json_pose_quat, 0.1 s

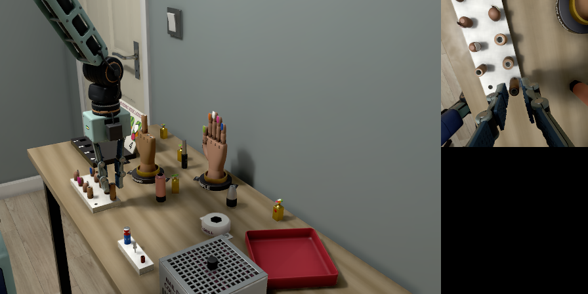R 382 307 68, 0 0 -100, 100 2 0, 23. Base. Camera 65 -604 575, 53 75 -40, 82 -57 3
{"arm": {"position": [0.382, 0.307, 0.068], "rotation": [0.000, 0.701, 0.713, 0.000], "gripper": 0.023}, "base": [0.000, 0.000, 0.000]}

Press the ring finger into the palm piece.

{"arm": {"position": [0.382, 0.307, 0.050], "rotation": [0.000, 0.701, 0.713, 0.001]}}
